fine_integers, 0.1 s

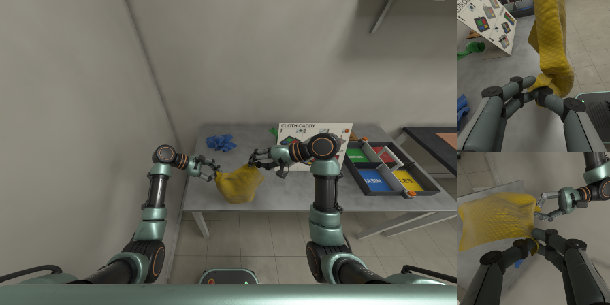R 474 -91 1160, 24 71 -66, 10 65 75, 0, tips 0 -4 143, 12 5 145, -12 4 144. L 508 50 1044, 8 -80 -59, -98 5 -20, 0, tips 0 2 142, 12 -5 145, -12 -3 144. Base. Head 0 49. Camera 132 0 1610, 66 0 -75, 0 -100 0
47425,-9119,115981,2891,26883,12016,0,0,-398,14272,1152,492,14458,-1152,439,14447,50843,4990,104371,15749,-18404,10031,0,0,153,14205,1152,-468,14495,-1152,-284,14440,0,0,0,2,8487

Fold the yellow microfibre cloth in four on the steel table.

47592,-9534,115319,955,26594,11467,0,0,1007,13459,1152,-618,13920,-1151,-640,13936,50781,5943,104969,16307,-18049,9946,0,0,-1048,13464,1151,662,13929,-1151,743,13887,-4,8,0,-4,8491
